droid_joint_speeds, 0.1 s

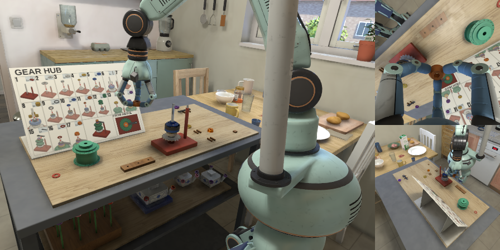R joints -34 15 109 -6 48 18, 364 250 188, 2 1 -100, 94 33 2, 26, tips 0 -22 131, 18 10 131, -17 10 131. Torso joints 264. Base. Camera -295 715 466, 62 -68 -39, -71 -70 8

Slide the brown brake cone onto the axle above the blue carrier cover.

[0.38, -0.47, 0.57, 0.08, -0.11, -0.51, 0.92, 0.000, 0.000, 0.000, 0.000, 0.000, 0.000, 0.000, 0.000, 0.000, 0.000, 0.000, 0.000, 0.00]
